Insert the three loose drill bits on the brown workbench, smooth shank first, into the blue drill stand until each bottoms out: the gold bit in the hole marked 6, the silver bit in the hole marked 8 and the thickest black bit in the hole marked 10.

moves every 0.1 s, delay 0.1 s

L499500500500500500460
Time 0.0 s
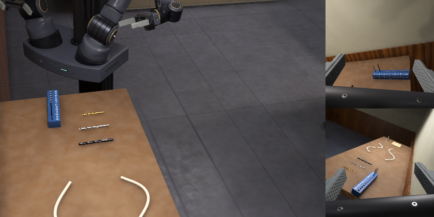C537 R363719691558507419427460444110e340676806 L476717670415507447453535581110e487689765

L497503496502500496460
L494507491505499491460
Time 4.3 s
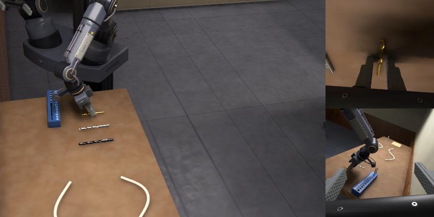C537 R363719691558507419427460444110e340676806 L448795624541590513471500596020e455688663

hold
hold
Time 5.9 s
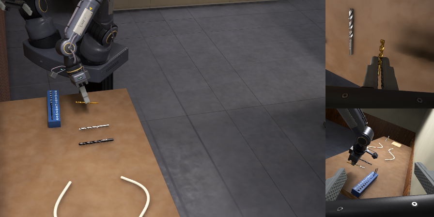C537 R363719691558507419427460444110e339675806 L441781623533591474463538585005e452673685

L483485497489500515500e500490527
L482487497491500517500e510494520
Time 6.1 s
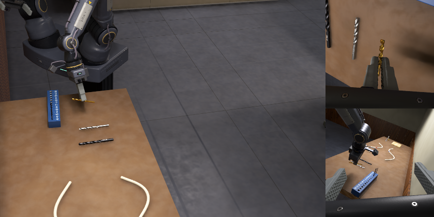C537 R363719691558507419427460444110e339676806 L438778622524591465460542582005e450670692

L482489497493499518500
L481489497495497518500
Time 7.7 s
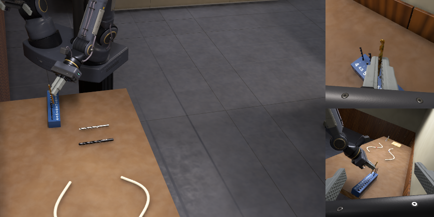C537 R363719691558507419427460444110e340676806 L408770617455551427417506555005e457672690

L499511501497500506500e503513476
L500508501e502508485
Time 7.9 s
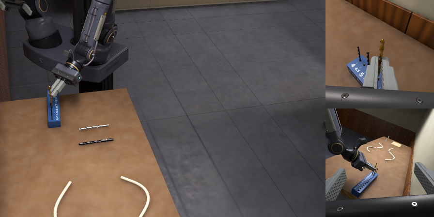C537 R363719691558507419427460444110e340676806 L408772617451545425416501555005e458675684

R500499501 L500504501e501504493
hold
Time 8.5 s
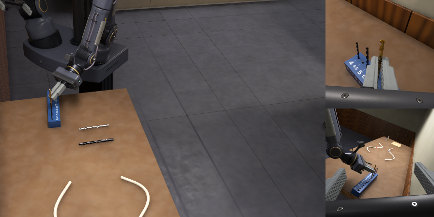C537 R363719691558507419427460444110e340676806 L408775617451543424416500555005e459677680

hold
hold
L500499502
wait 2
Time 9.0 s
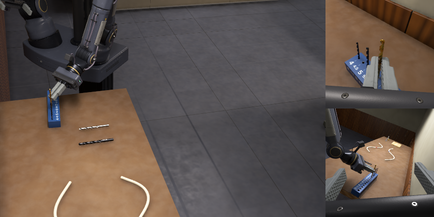C537 R363719691558507419427460444110e340676806 L408775617451543424416500555005e459677680

hold
L501500500
L501502501
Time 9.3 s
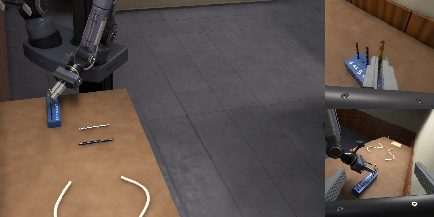C537 R363719691558507419427460444110e340676806 L408775617451543424416500555005e459677680

L500503501e504504495
L500504501e506505494
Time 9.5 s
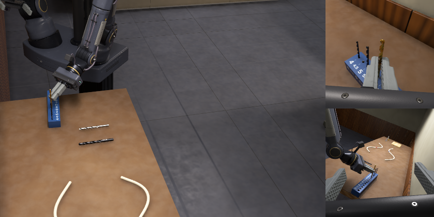C537 R363719691558507419427460444110e340676806 L408775617451543424416500555005e459677679

L501504501e504504494
L500503501e502503495
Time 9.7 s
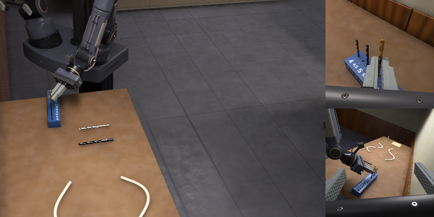C537 R363719691558507419427460444110e340676806 L408776617451543424416500555005e460678678

L500502501
hold
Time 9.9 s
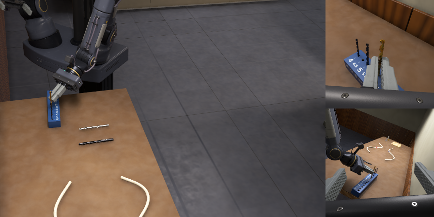C537 R363719691558507419427460444110e340675806 L408777617451543424416500555005e461679677

hold
L500505501
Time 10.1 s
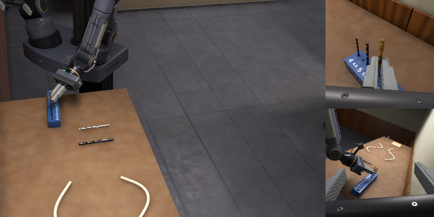C537 R363719691558507419427460444110e340675806 L408777617451543424416500555005e461679676

L500509501e502507490
L500509500e504509489
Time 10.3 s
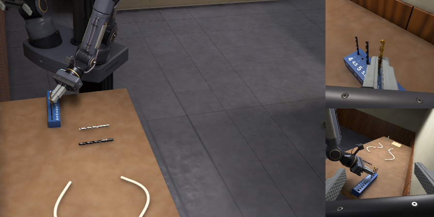C537 R363719691558507419427460444110e339675806 L408779617451543424416500555005e460680675

L501509500e503509489
L500507501e503507491
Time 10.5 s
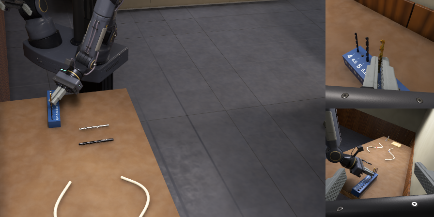C537 R363719691558507419427460444110e340676806 L408781617451543424416500555005e461682673

L500505501e503506493
hold
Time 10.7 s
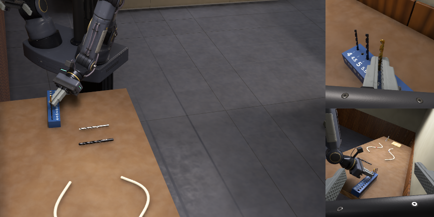C537 R363719691558507419427460444110e340676806 L408782617451543424416500555005e462684671

hold
hold
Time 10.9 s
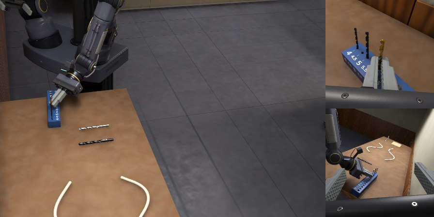C537 R363719691558507419427460444110e340676806 L408783617451543424416500555005e462684670

L500499501500500500517
hold
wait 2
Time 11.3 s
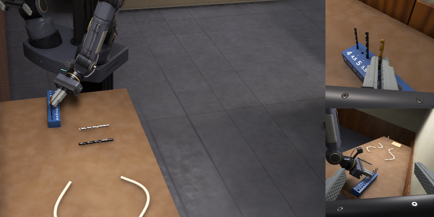C537 R363719691558507419427460444110e340676806 L408783617451543424416500555005e462684670

hold
hold
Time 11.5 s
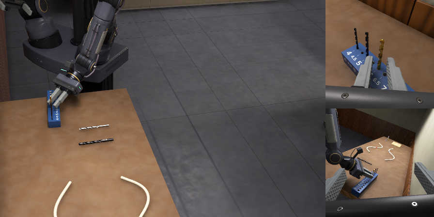C537 R363719691558507419427460444110e340676806 L407783617451543424416500555022e462684670

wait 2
L505497507501500498500e507496507
L510495513502500495500e512490517
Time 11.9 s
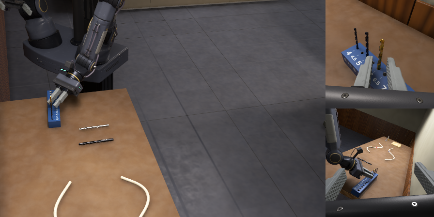C537 R363719691558507419427460444110e340676806 L407783617451543424416500555022e462684670

L513494513504501490500e507484526
L514495510506501485500e501480532
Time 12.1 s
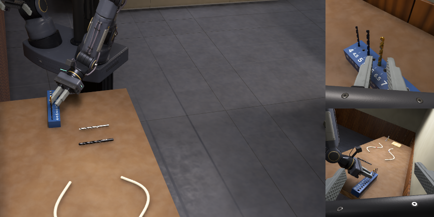C537 R363719691558507419427460444110e339676806 L410782619452546425416502555022e465682673

L515495507506501482500
L516497505507502482500
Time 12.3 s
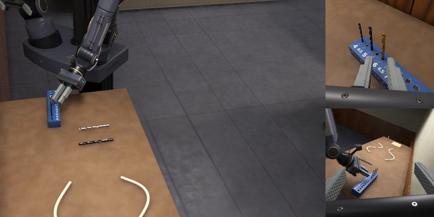C537 R363719691558507419427460444110e339675805 L413781621457554428417509556022e465678680

L517497502508502483500
L517497500508502483500
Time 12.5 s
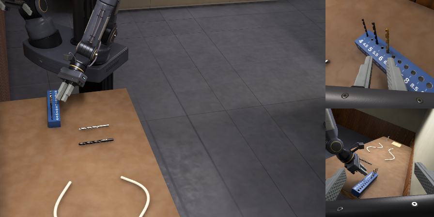C537 R363719691558507419427460444110e339675805 L416780622464563431420518557022e465674687

L514498499507502486500
L512499498506503489500
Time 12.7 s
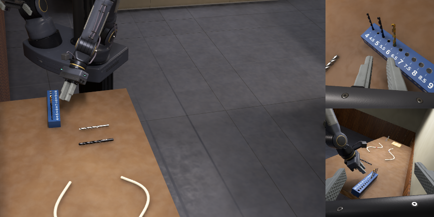C537 R363719691558507419427460444110e339675805 L420780622472571435423524560022e463672692

L511501497505502490500
L512501496505502490500
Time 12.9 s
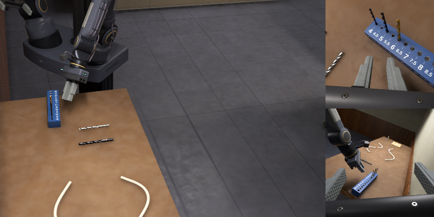C537 R363719691558507419427460444110e339675805 L422780622477576439427527563022e460670694

L512500495505503489500
L513499494505503489500e448498507
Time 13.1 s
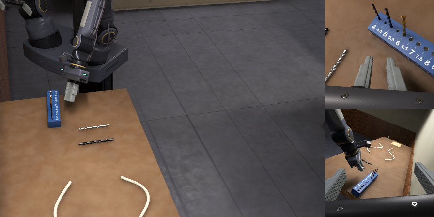C537 R363719691558507419427460444110e339675805 L425780621481580443430530565022e453669696

L516499492506503487500e447503504
L519500491506503484500
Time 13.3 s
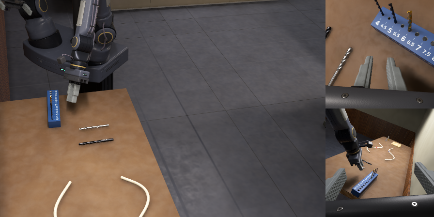C537 R363719691558507419427460444110e339675806 L427780619487583447435533568022e442668698

L520501490505503482500
L519502490504503482500
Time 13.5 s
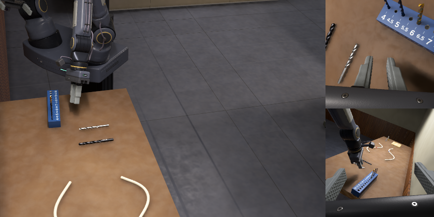C537 R363719691558507419427460444110e340676806 L431780617495587451441537571022e430670698

L519503490504502482500
L518503489506500482500
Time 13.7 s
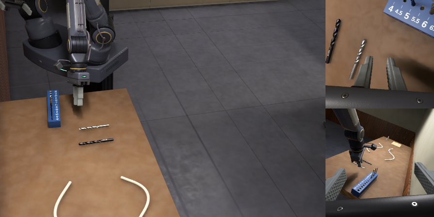C537 R363719691558507419427460444110e340676806 L435780615506588454448543574022e419674696

L518503489508499483500
L517503489510499485500
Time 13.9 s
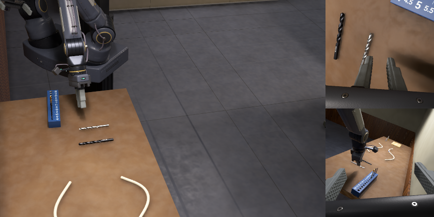C537 R363719691558507419427460444110e340676806 L439781612518589457454546576022e408679694

L517503489512499486500
L516504489513499488500
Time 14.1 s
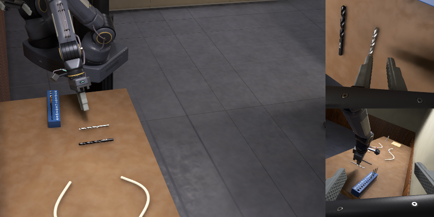C537 R362719691558507419427460444110e340676806 L443782610529589464459545579022e400686690

L514505490515499490500
L512506491516499492500
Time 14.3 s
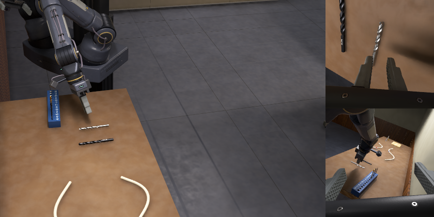C537 R362719691558507419427460444110e340676806 L446783607538589474463541583022e396693685

L511507492518500494500
L510508493518501496500
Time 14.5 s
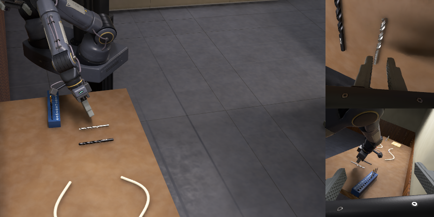C537 R362719691558507419427460444110e340676806 L449784605544589485465533588022e395698679

L508509494518502498500
L506509495518503499500
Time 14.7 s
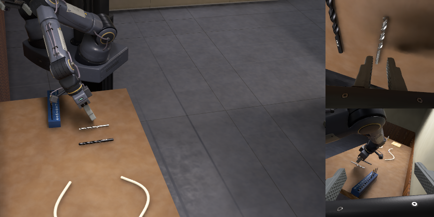C537 R362719691558507419427460444110e340676806 L451786603547588497466521592022e397703672

L504510497514503500500
L502511499509502500500
